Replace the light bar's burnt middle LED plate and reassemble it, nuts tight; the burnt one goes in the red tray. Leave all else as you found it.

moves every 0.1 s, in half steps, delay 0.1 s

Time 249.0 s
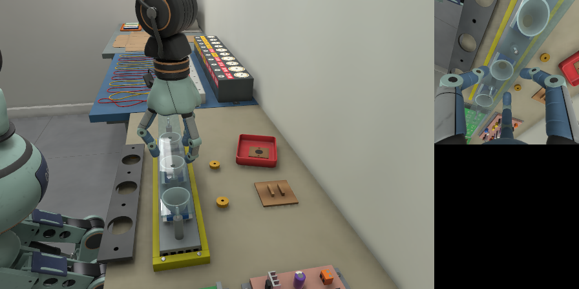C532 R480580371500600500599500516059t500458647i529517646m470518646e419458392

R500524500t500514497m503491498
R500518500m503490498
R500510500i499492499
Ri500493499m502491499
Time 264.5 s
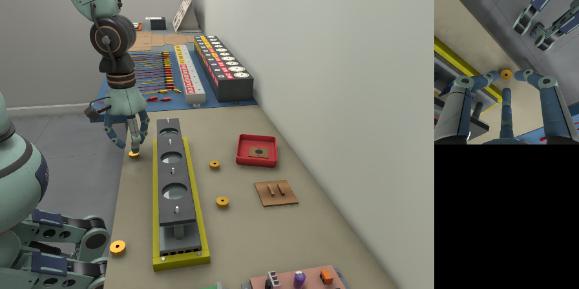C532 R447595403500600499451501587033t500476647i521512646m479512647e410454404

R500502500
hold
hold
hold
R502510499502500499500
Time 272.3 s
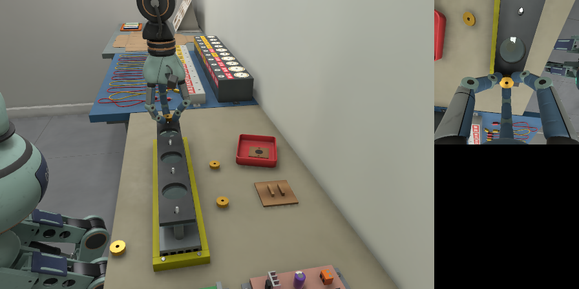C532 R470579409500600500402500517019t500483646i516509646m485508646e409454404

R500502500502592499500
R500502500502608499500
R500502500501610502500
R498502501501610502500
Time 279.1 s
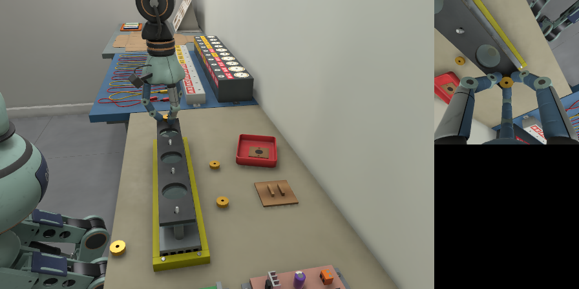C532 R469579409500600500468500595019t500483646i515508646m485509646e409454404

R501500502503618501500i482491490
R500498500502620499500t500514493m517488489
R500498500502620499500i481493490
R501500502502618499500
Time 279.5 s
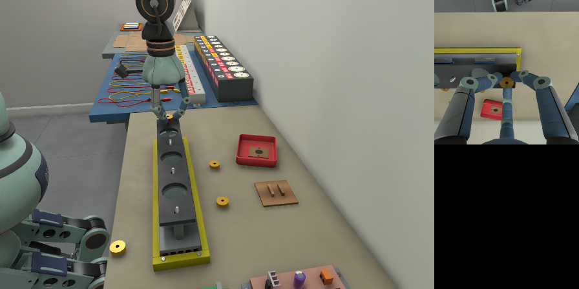C532 R469579409500600500553500585018t500483646i516507646m486510646e409454404

R500500500503620501500
R500498500501618502500
R500498500500618500500
R500500500502618499500
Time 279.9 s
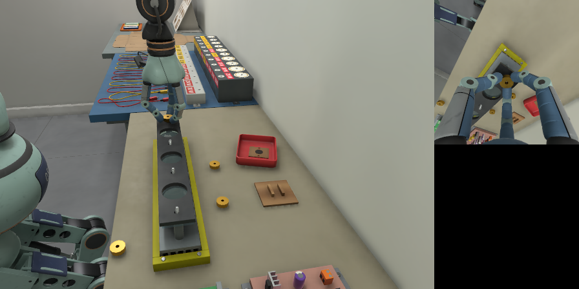C532 R469579409500600500597500523018t500483646i515508646m485509646e409454404

R500500500502620499500
R500498500502618499500
R500498500502616499500
R500500500503620501500
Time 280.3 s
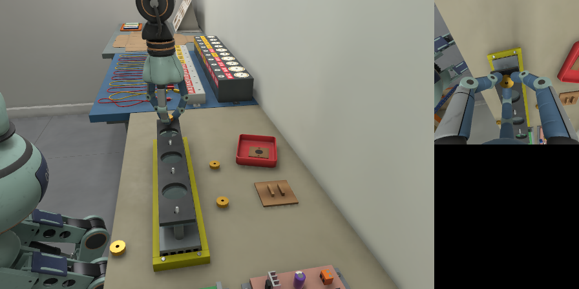C532 R470580409501600500572500430018t500483646i515508646m485509646e409454404

R500500500501620502500
R500498500500618500500
R498498501500620500500
R498500501502618499500
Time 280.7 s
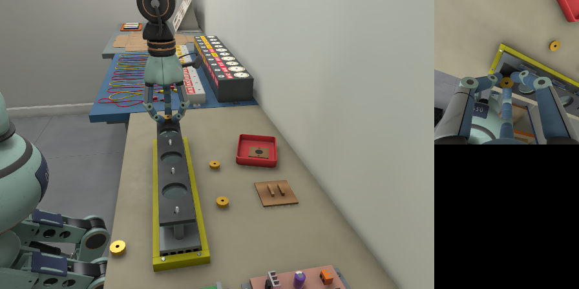C532 R470580409500600500489500401018t500483646i515508646m485510646e409454404

R500500500502618499500i481493489m518488489
R498498501500620500500t500510495i485495492m514491492
R498500501500618500500t500504499i495498498m505497498
R498500501500608500500t500499500i501500500m499501500
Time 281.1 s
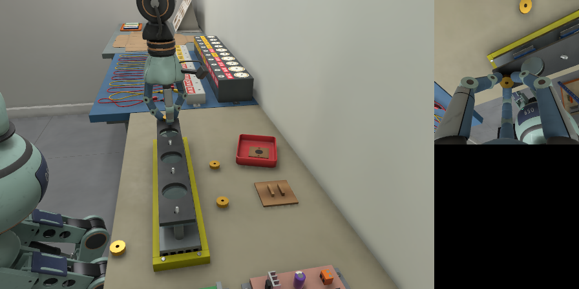C532 R470580409500600500416500446019t500483646i516508646m486510646e409454404

R498498501500568500500t500497500i502501500m497501500
Rt500495500i503503500m495502500
R500500500500504500500t500494500i503504500m494502500
Ri503504500
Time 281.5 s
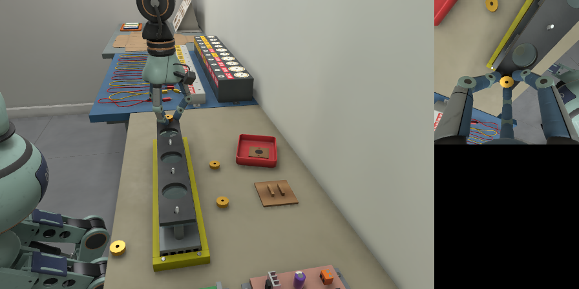C532 R469579409500600500403500474028t500478646i519510646m481512646e409454404

Rt500498500i502502500
Rm499500500
R500500500500492500500
R500500500500450500500
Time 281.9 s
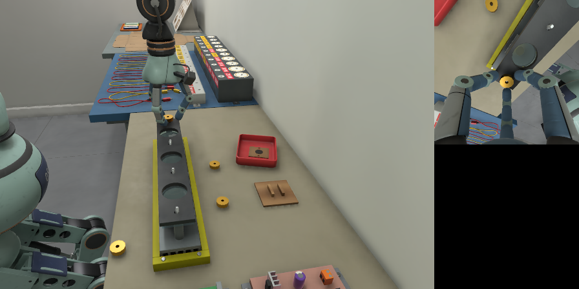C532 R469579409500600500404500472033t500475647i521512646m479513646e409454404

R500500500501406502500
R500500500501384502500
R500500500500382500500
R500500500499382498500
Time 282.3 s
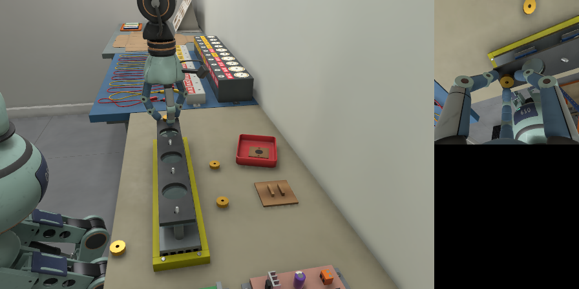C532 R469579409499600500452500412033t500475647i521512646m479513646e409454404

R500500500500380500500
R500500500498380501500
R500500500498382501500
R500500500500384500500
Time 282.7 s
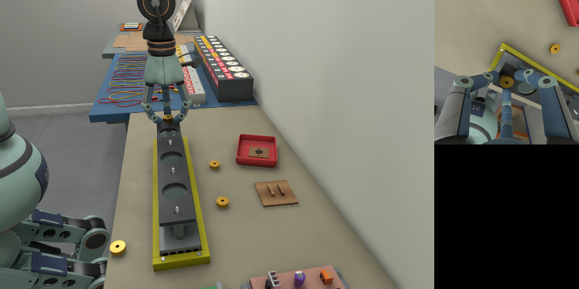C532 R469579409499600499539500408033t500475647i521512646m479513646e409454404

R500500500500382500500
R500500500500382500500
R500500500500382500500
R500500500498382501500
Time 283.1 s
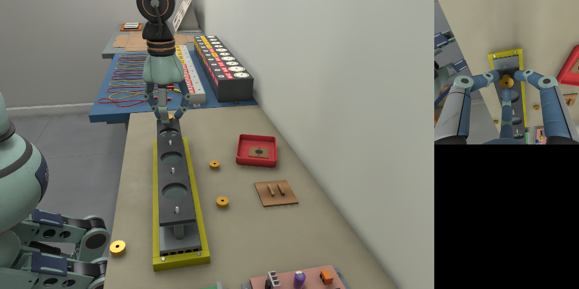C532 R469579409500600500596500472033t500475647i521512646m479513646e409454404

R500500500497382499500
R500500500500382500500
R500500500500380500500
R502500499498382501500
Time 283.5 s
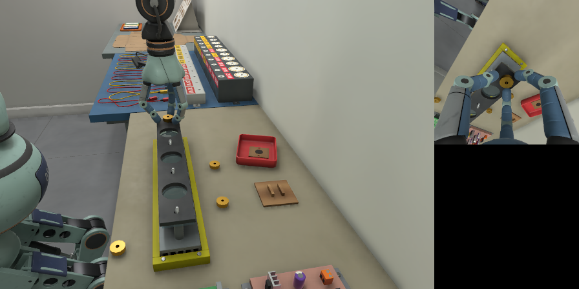C532 R469579409500600500582500557033t500475647i521512646m479513646e409454404

R500500500497382499500
R500500500500382500500
R500500500500382500500
R500500500498380501500
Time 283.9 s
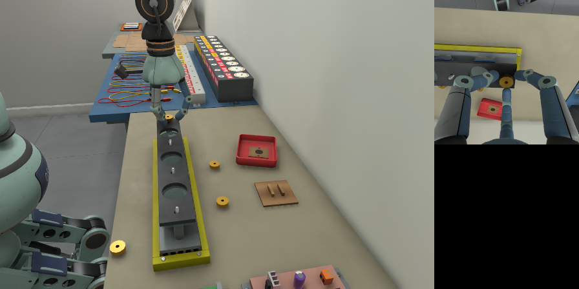C532 R470579409500600501519499598033t500475647i521512646m479513646e409454404

R500500500497380499500
R500500500499382498500
R500500500500382500500t500505500i496498500m503498500
R500500500498382501500
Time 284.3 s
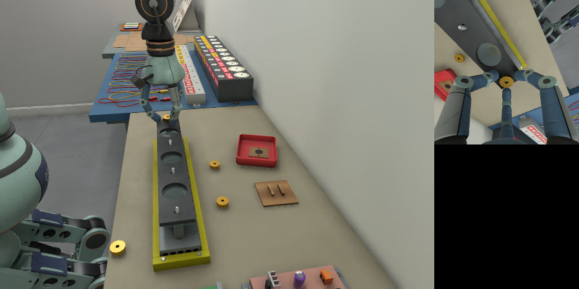C532 R470579409500600501426500567032t500476647i521512646m479512646e409454404

R500500500498392501500t500505500i496498500m503498500
R500500500500430500500t500505500i496498500m504498500
R500500500500484500500t500503500i496498500m504498500
R500500500500546500500t500499500i496497500m504498500
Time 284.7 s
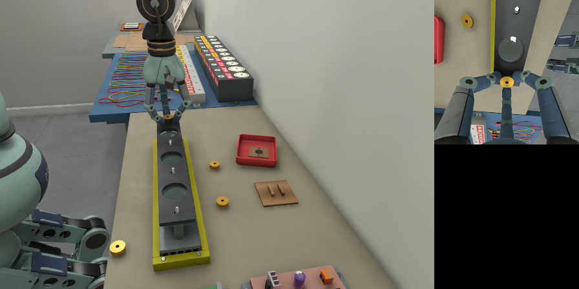C532 R470579409500600501403500523022t500481647i517510647m483510646e409454404

R500500500500594500500i501500500m504497500
R500500500502614499500t500506498i494498497m503497498
R500502500502618499500t500512495i487494493m511493494
R500502500500620500500t500517493i480490489m517489489
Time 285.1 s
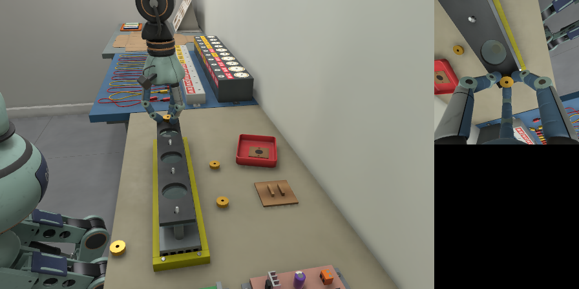C532 R470580409501600501448500585020t500482647i516508646m485510646e409454404

R500500500500618500500t500516493i480490489m518489489
R501500502502620499500t500515493
R501500502502620499500
R501500502503616501500i481492490m517488489
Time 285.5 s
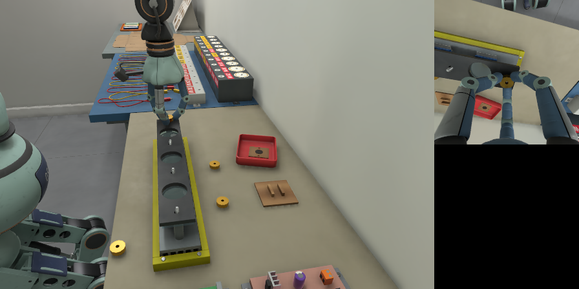C532 R469580409501600500534500594018t500484646i516507646m486510646e409454404

R501500502503618501500
R502500499500620500500
R502500499500620500500
R503500501502616499500
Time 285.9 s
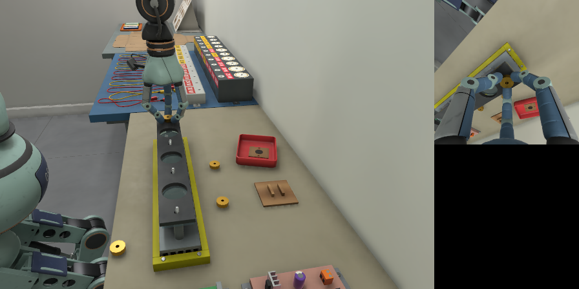C532 R469580409500600499594500533018t500483646i516507646m486510646e409454404

R502500499502620499500
R500500500502620499500
R500500500502618499500i480493489
R500500500502620499500
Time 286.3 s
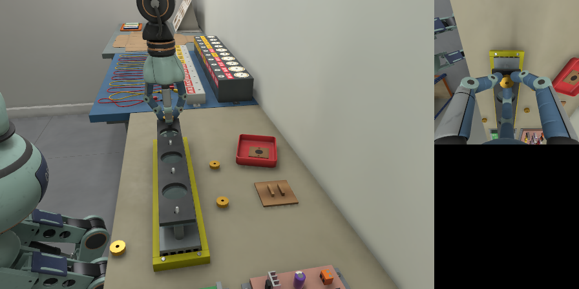C532 R470580409500600500585500447018t500484646i515508646m485510646e409454404

R499500498501618502500
R499500498501620502500
R499500498502618499500
R499500498502620499500
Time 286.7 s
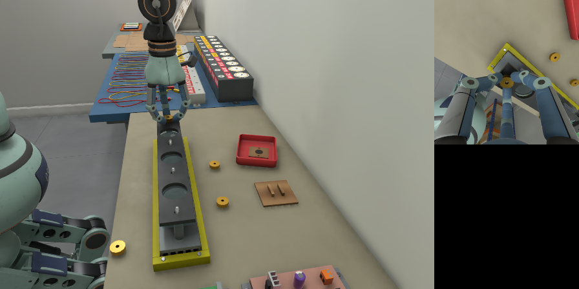C532 R470580409500600500512500401018t500484646i515508646m485510646e410454404

R499500498500618500500
R499500498500618500500
R498500501500618500500t500511495i485495493m513492493
R498500501500616500500t500504498i495498498m505497498
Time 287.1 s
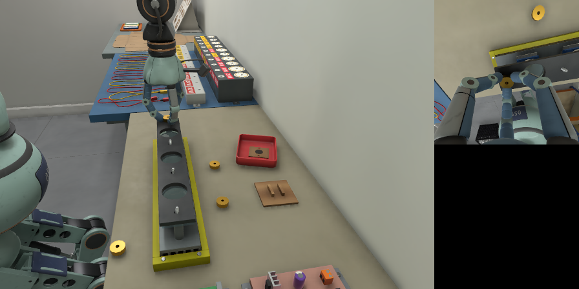C532 R470580409500600500430500429018t500483646i515508646m485510646e410454404

R498500501500608500500t500499500i501500500m499500500
R498500501500568500500t500497500i502501500m497501500
R500500500500526500500t500495500i503503500m495502500
Rt500493500i504505500m494503500
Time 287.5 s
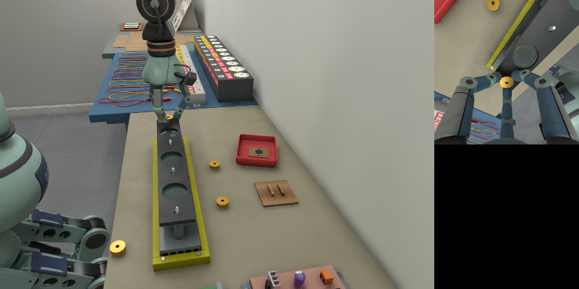C532 R470580409500600500404500474025t500480647i518509647m483511646e409454404

R500500500t500495500m496502500
Ri502502500
Rm499500500
R500500500500492500500
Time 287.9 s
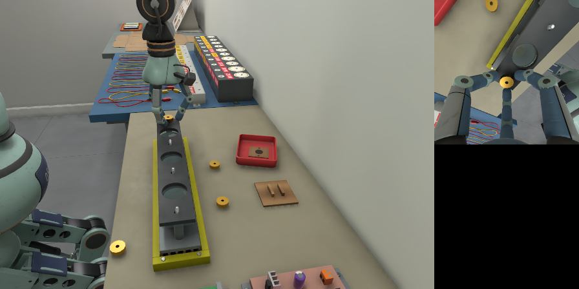C532 R470580409500600500404500474034t500475647i521512647m479513646e409454404

R500500500500450500500
R500500500500406500500
R500500500500386500500
R500500500500382500500
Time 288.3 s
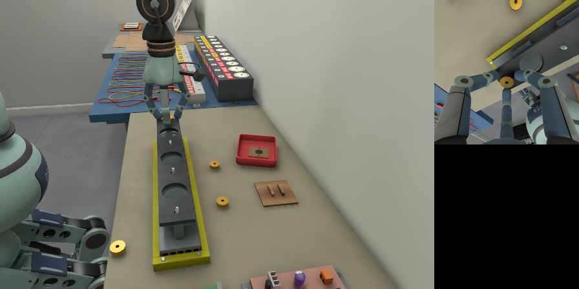C532 R470580409500600500434500425034t500475647i521512647m479513646e409454404

R500500500498380501500
R500500500498382501500
R500500500500384500500
R500500500500382500500
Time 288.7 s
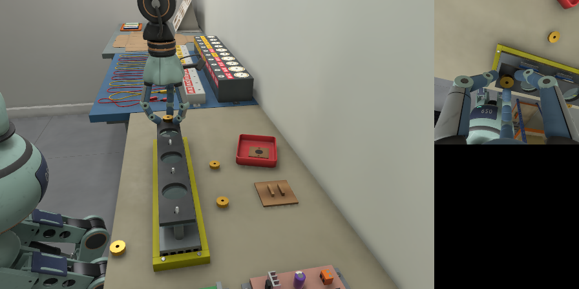C532 R470580409499600500518500402034t500475647i521512647m479513646e410454404

R500500500500382500500
R500500500500382500500
R500500500499382498500
R500500500497382499500
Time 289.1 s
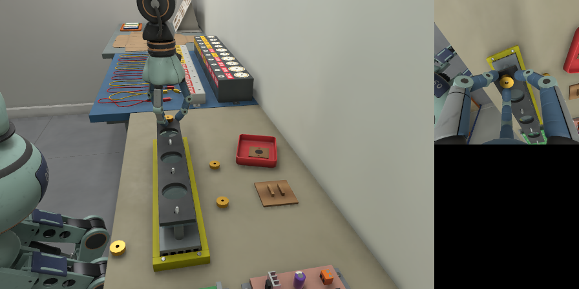C532 R470580409500600500587500451034t500475647i521512647m479513646e409454404

R500500500498380501500
R500500500498380501500
R500500500500382500500
R500500500500382500500
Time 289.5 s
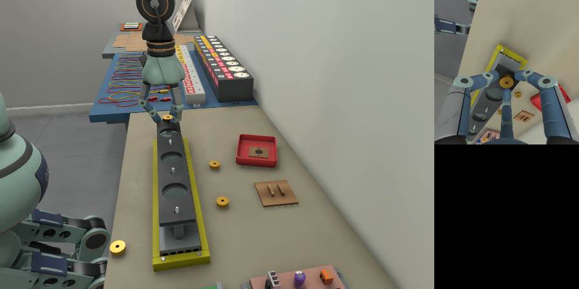C532 R469580409500600500596500528034t500475647i521512647m479513646e409454404

R500500500498382501500
R500500500498384501500
R500500500500382500500
R500500500500380500500
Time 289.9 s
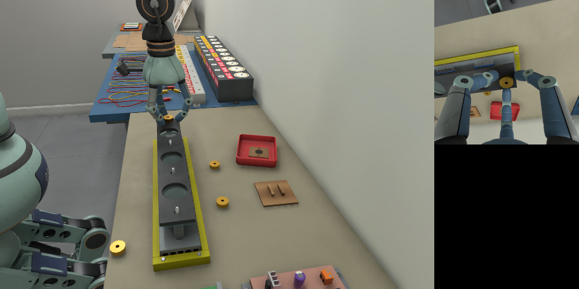C532 R469580409500600500539500592034t500475647i521512647m479513646e409454404

R500500500499382498500
R500500500499382498500
R500500500497382499500
R500500500498382501500t500505500i496498500m503498500
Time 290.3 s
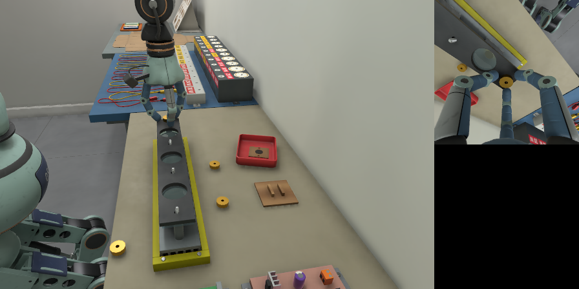C532 R469580409501600501444500583034t500475647i521512647m479513646e409454404

R500500500498380501500
R500500500500390500500t500505500i496498500m504498500
R500500500500432500500t500505500i496497500m504498500
R500500500500484500500t500501500i496497500m504498500
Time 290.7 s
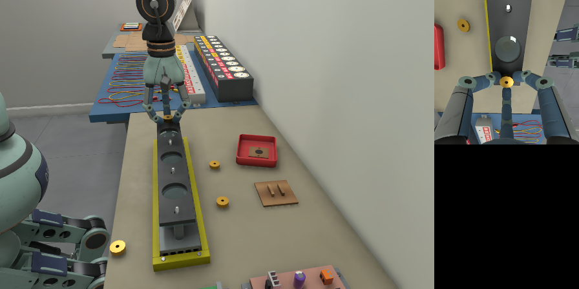C532 R469580409500600501403500526025t500480647i518510647m482511646e409454404

R500500500500544500500t500499500i496497500m504497500
R500500500500594500500i500500499m504497500
R500500500500616500500t500505498i495498497m503498498
R500500500502616499500t500511496i487494494m510494494
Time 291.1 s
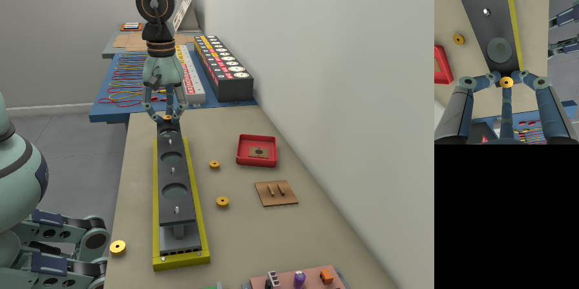C532 R469580409500600500423500563022t500479647i517508647m485510647e409454404

R500500500502618499500t500516493i481490490m516490490
R500500500500620500500t500515493i480490489m518488489
R501500502500618500500
R501498502502620499500
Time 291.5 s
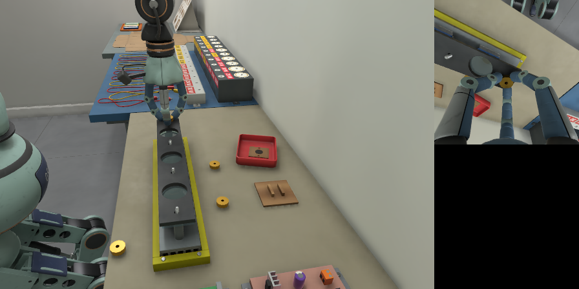C532 R469580409500600500500500600018t500483646i515507646m485510646e409454404

R500498500502620499500i480492489
R502500499503620501500
R502500499503620501500
R500498500500620500500
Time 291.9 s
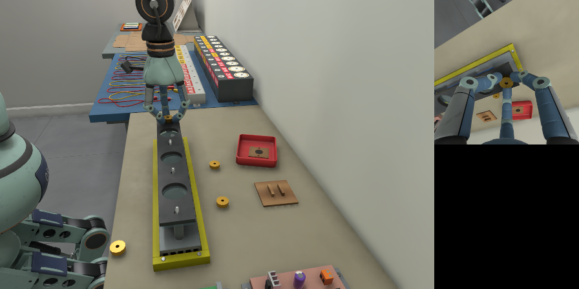C532 R469580409500600500585500553018t500483646i515507646m486510646e409454404

R500498500500618500500
R500500500502618499500
R499500498502620499500
R499498498502618499500
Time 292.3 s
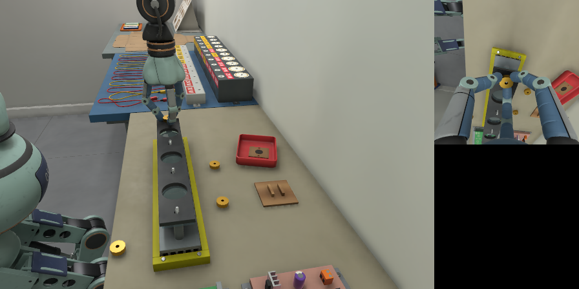C532 R470580409500600500595500468018t500483646i515507646m485510646e409454404

R499500498503620501500
R499500498501618502500i480493489
R500498500500618500500
R498500501500618500500
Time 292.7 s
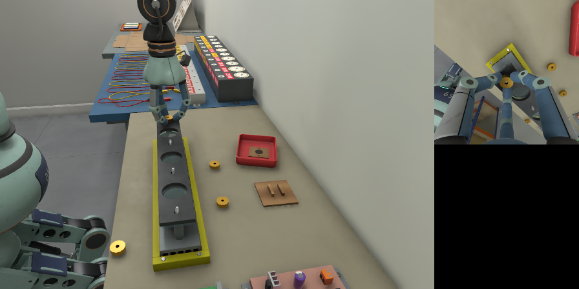C532 R470580409500600500534500406018t500483646i515507646m485510646e410454404

R497500499502618499500
R497500499502620499500
R498498501500620500500
R498498501501620502500t500511495i484494492m513491492
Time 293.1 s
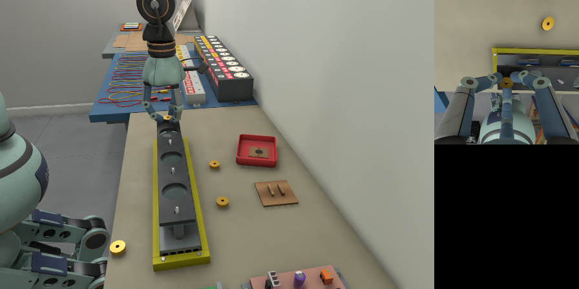C532 R470580409500600500448500414018t500483646i515507646m485510646e410454404

R498500501502620499500t500504499i494498498m505497498
R498500501502610499500t500499500i501500500m499500500
R498500501500568500500t500497500i503502500m497501500
R501500502500526500500t500495500i504503500m495502500
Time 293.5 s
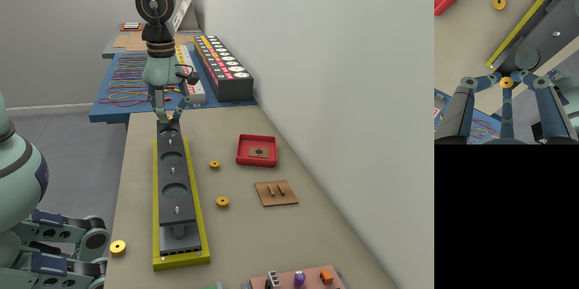C532 R469580409500600501404500472022t500481647i517507647m484511646e409454404

R501500502t500494500i505505500m494502500
Rt500496500i504505500m496502500
Rm498501500
Ri501501500
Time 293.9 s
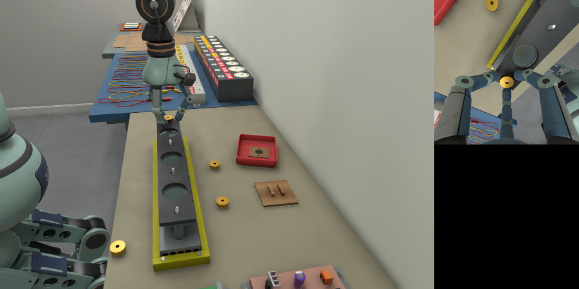C532 R470580409500600501404500473033t500475647i522512646m479513646e409454404

R500500500500492500500
R500500500498450501500i499500500
R500500500498406501500
R500500500498386501500
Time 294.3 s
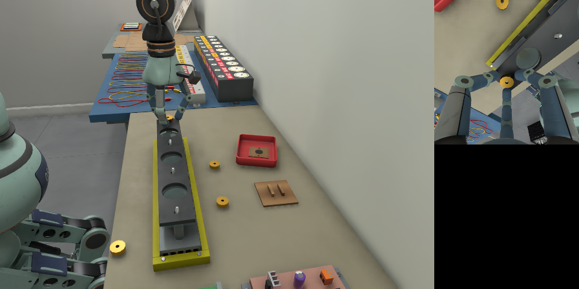C532 R470580409500600500419500441033t500476646i521513646m479513646e410454404

R500500500498382501500
R500500500498382501500
R500500500500380500500
R499500498500382500500
